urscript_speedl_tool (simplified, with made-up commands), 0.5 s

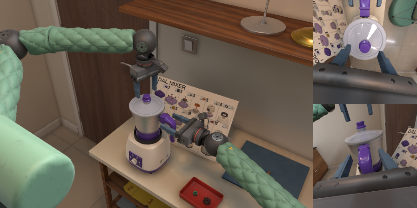R 51 753 868, -79 2 62, 62 -1 79, 69. L -40 656 939, 1 100 0, -78 1 -63, 70. Base. Camera 1039, 0 61 79, 100 0 0

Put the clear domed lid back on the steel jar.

right: speedl(in_tool([-0.001, -0.002, -0.151, 0.00, 0.00, 0.00]), a=5)
right: rq_move(94)
left: speedl(in_tool([-0.107, 0.025, -0.077, 0.00, 0.00, 0.00]), a=5)
left: rq_move(92)
set_base([0.000, 0.000, 0.000])
